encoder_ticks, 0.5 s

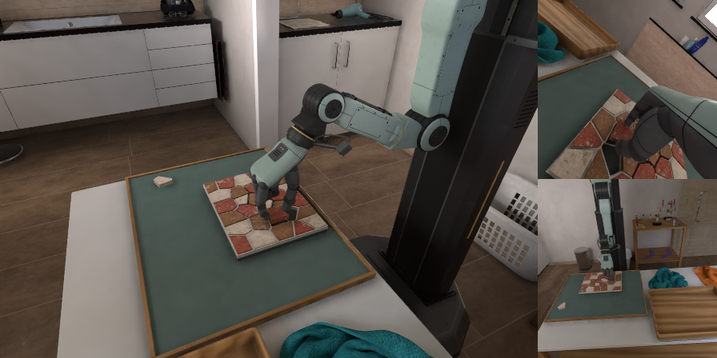R joints -3 -10 128 2 -80 -3, 487 46 57, 1 1 -100, 99 10 1, 18, tips 20 29 149, 21 79 150, 8 54 77, -13 51 68. Torso joints 593. Base. Camera 713 590 554, -30 -77 -57, -93 37 -1
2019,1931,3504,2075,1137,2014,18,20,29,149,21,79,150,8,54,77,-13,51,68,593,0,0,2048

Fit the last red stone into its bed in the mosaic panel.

2015,1926,3502,2064,1144,2020,3,21,38,148,22,71,149,8,54,76,-13,51,68,593,0,0,2048
